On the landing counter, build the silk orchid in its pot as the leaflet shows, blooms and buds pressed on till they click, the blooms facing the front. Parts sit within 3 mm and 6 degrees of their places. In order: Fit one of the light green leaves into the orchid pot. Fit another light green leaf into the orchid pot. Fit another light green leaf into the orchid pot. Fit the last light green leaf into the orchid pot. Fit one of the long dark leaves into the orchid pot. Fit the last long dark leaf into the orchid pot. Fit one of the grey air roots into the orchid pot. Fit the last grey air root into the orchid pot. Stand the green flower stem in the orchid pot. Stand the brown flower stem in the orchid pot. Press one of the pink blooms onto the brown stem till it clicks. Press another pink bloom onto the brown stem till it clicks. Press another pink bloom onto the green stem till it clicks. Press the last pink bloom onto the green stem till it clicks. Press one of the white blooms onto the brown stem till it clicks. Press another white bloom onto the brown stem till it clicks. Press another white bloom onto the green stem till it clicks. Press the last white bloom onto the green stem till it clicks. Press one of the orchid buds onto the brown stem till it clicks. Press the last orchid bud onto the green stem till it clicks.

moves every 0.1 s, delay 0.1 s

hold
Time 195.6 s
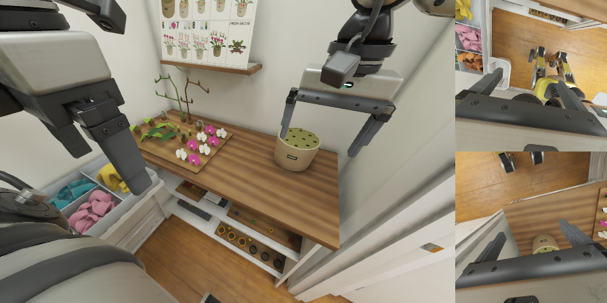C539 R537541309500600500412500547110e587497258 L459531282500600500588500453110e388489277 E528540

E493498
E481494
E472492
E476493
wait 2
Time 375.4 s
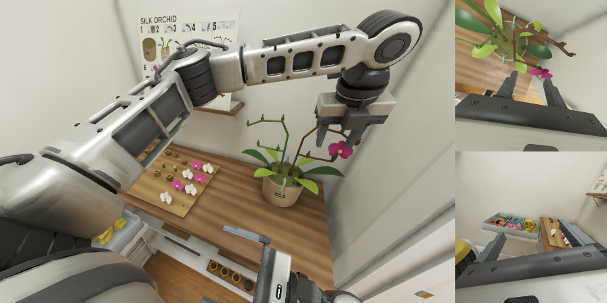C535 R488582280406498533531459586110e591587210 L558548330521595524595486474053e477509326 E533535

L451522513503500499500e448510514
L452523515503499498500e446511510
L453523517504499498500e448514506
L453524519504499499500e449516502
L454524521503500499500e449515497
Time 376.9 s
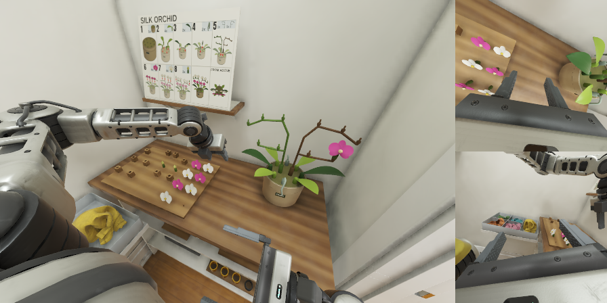C535 R488582279406498533531459586110e591587210 L484585364528586543595482473056e401531316 E533535

L458525527504500498500
L459527527504500498500
L461527526504499498500
L467526524503499499500
L475525522503499499500
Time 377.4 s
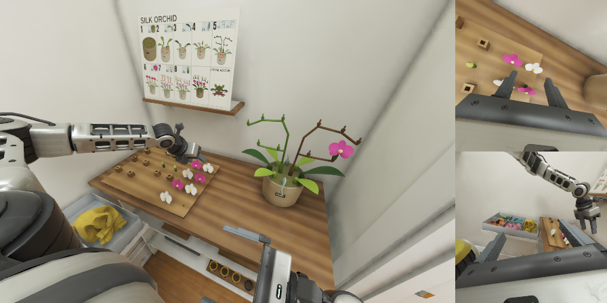C535 R488582279406498533531459586110e591587210 L461599378531581549594481472056e392533307 E533535

L486520516
L495513510501500500500
L499506505
hold
hold
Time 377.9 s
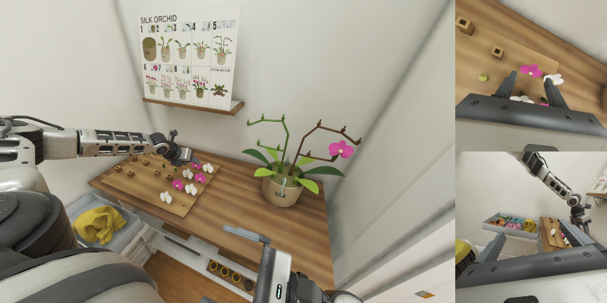C535 R488582279406498533531459586110e591587210 L454609386532580552594481472056e393534308 E533535

hold
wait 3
L503507505
L506515510e511502513
L507519511e514502515
L507516511
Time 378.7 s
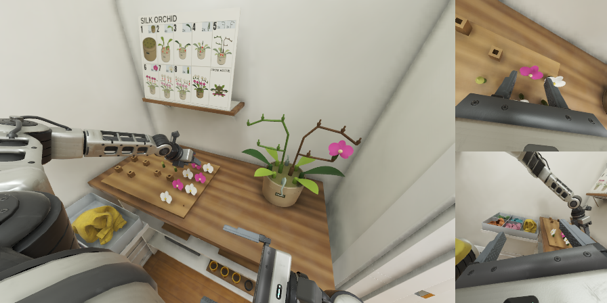C535 R488582279406498533531459586110e591587210 L455612388532580551594481472056e396535311 E533535

L505513508
L503508505
hold
L500501501
L500500500501501500460
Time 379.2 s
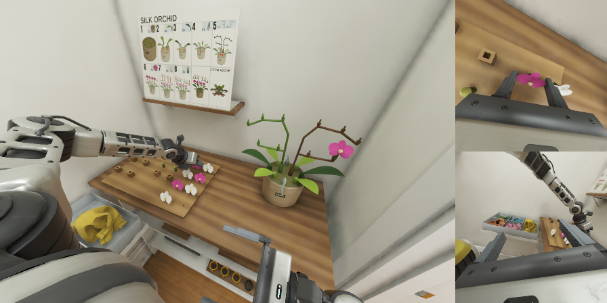C535 R488582279406498533531459586110e591587210 L457618392532580552594481472056e401536316 E533535

L500500500500501500460
L500500500500500500460
L500500500500500500490
L500500500500500500490
L500500500500500500490
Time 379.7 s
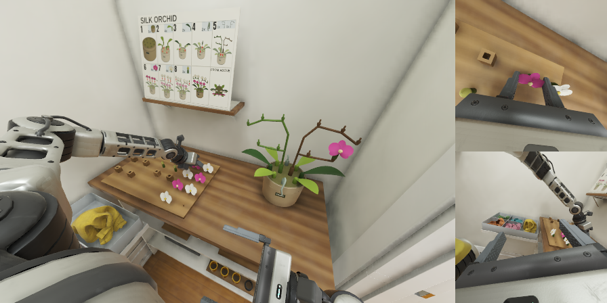C535 R488582280406498533531459586110e591587210 L457618392532579552594481471046e401536316 E533535

hold
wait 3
L500491499
L501482498
L506473493
L512468488
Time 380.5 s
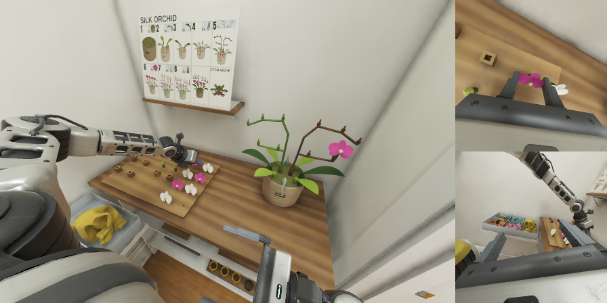C535 R488582279406498533531459586110e591587210 L458614391532579552594481471046e399535314 E533535

L519465481
L524464476499500500500
L527466472
L529469471499500501500
L531471470499500501500
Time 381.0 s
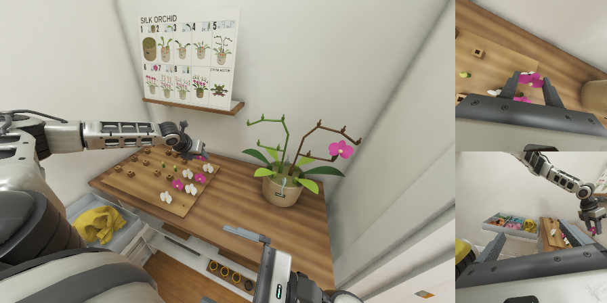C535 R488582280406498533531459586110e591587210 L468595380532580551594481472046e395533310 E533535

L533472470498500501500
L533473470
L534474470499500501500e517493515
L535475471499500501500e522491518
L536475472e526489520
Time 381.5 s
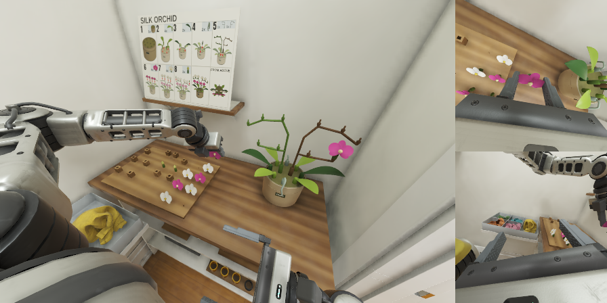C535 R488582279406498533531459586110e591587210 L486580364530581550594482472046e400531316 E533535

L537476473498500501500
L539475475
L541476476499501501500
L541478477499501501500
L542479480e548481514
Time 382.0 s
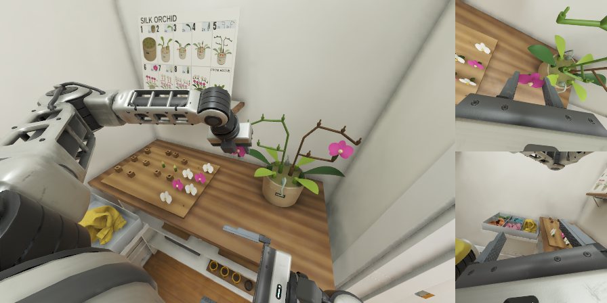C535 R488582279406498533531459586110e591587210 L507566350529583548595483472046e419524327 E533535

L544480482499500500500e549482511
L546481485498500501500e551485508
L548482487e552487504
L549484490e552487499
L548486492499500500500e549488495
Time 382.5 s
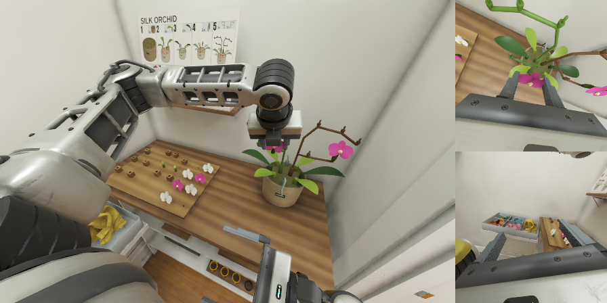C535 R488582280406498533531459586110e591587210 L531556341527584546595484473046e447515333 E533535

L542489495
L535493497
L524498499
L514501499
L506501500
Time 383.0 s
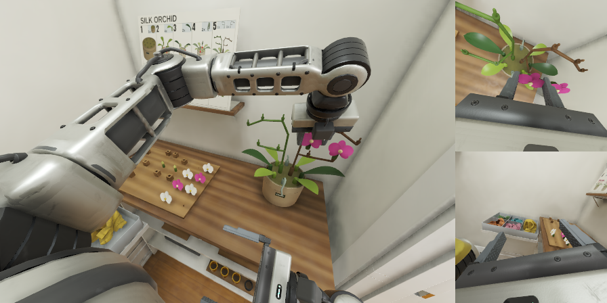C535 R488582279406498533531459586110e591587210 L553551338527585545595484473046e468512330 E533535

hold
hold
L499500500500500501500
hold
L500500500
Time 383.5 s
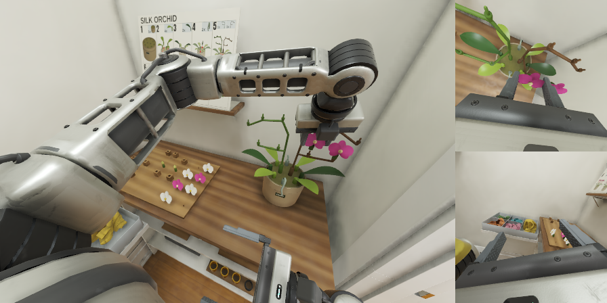C535 R488582279406498533531459586110e591587210 L553551338526585545595485473046e469512330 E533535

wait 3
L501501500
L501503500
hold
hold
L500501501
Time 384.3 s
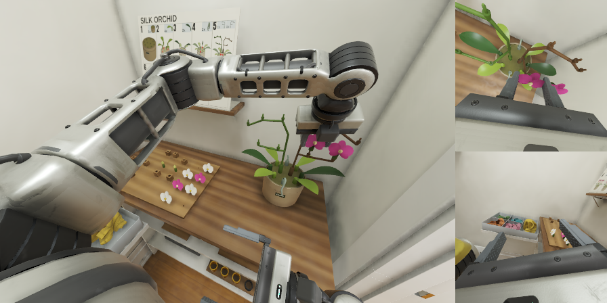C535 R488582279406498533531459586110e591587210 L554552338526585545595485473046e469512330 E533535

L500503501
L500504500
L500504500
L500503500
hold
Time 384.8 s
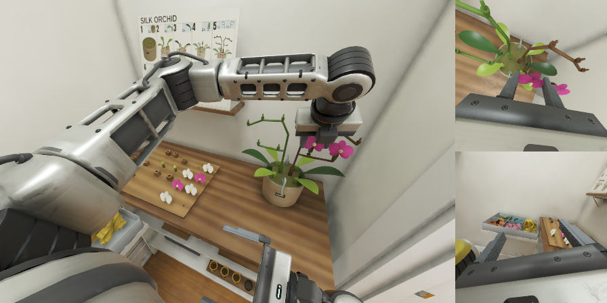C535 R488582280406498533531459586110e591587210 L554554338526585545595485473046e469513330 E533535

hold
hold
L500503500
L500506500
L500508500
L500508500
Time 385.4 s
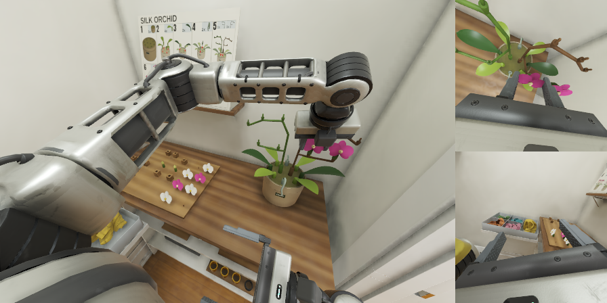C535 R488582280406498533531459586110e591587210 L554555338526585546595485473046e469514330 E533535

L499511500
L499512501
L500512502
hold
L500506503
